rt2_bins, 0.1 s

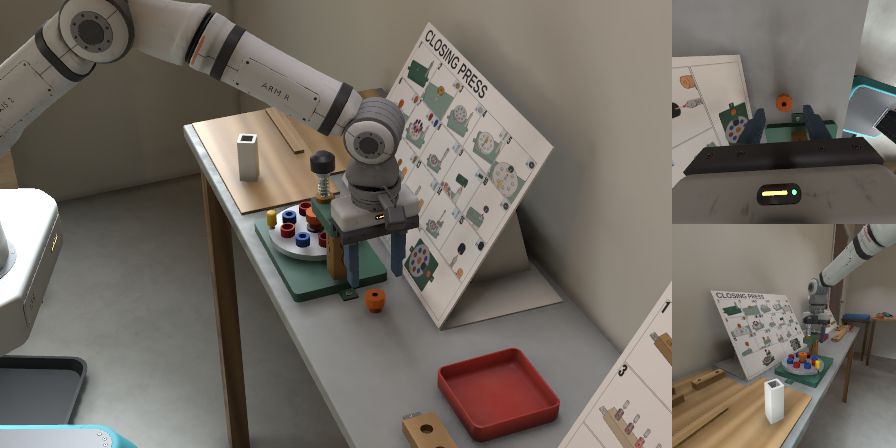R 694 -133 60, 1 -1 -100, -93 -37 0, 55. Camera 666 -1383 991, -2 83 -56, 100 1 -2

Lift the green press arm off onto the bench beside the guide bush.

0 127 129 146 130 129 126 128
